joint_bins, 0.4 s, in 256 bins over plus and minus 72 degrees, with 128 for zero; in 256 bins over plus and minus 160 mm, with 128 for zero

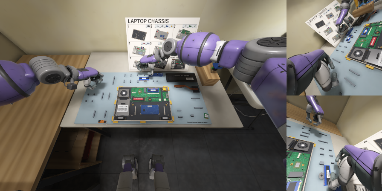R joints 107 26 -103 69 118 -35 -36, 586 -8 60, -8 13 -99, 45 89 8, 24, tips 16 20 109, 16 74 109, 7 44 74, -10 40 65. L joints 92 74 -86 116 61 -39 21, 473 249 84, 0 0 -100, -87 50 0, 5, tips 18 -32 106, 18 -62 108, 7 -43 74, -10 -40 66. Torso joints 408. Base. Head 0 60. Camera 161 0 511, 50 0 -87, 0 -100 0

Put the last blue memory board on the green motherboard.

146 124 97 142 109 154 184 46 128 132 126 129 122 125 128 129 127 128 128 127 128 128 128 128 128 128 128 13 128 128 128 128 128 128 128 128 128 128 128 128 129 128 128 128 128 128
